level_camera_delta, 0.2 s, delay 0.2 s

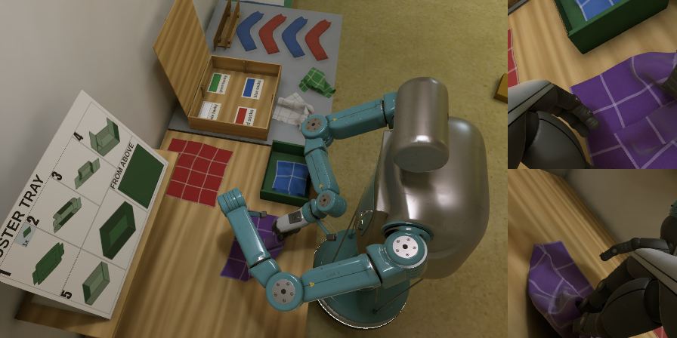R 91 1168 458, -15 99 -1, -98 -15 -9, 0, tips 15 38 126, 21 50 126, 5 49 125. L -31 1170 470, 9 88 -47, 0 -48 -88, 50, tips 15 -15 124, 21 -80 125, 4 -81 125. Base. Camera 1256, 0 85 52, 100 0 0

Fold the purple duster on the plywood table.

R500500500t504534484i498479490m501492495 L519513507493507491485t500498500i500502500m500504500 B500500500
